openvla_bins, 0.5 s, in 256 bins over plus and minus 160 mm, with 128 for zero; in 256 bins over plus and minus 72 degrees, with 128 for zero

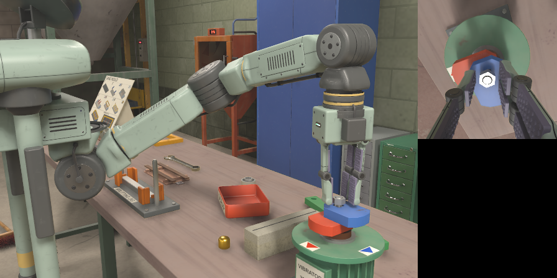R 223 91 734, 2 97 23, 98 -7 19, 29. Base. Camera 469, -2 -97 -23

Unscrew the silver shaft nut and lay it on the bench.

128 128 128 129 175 139 62 128 128 128
